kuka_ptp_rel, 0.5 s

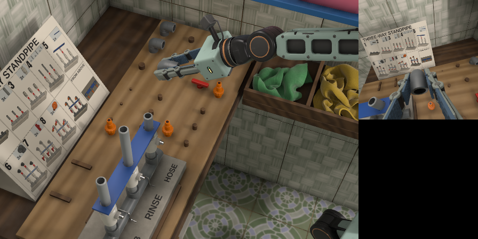R joints -14 3 -3 110 26 13 -29, 633 137 298, 79 24 -57, 29 -96 0, 32. Torso joints 211. Base. Camera 68 777 1156, 40 -48 -78, -77 -63 0

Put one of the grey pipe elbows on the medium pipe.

PTP_REL {A1 -11.71, A2 -2.12, A3 2.04, A4 -9.40, A5 -37.66, A6 11.31, A7 43.90}
GRIP(0.0)
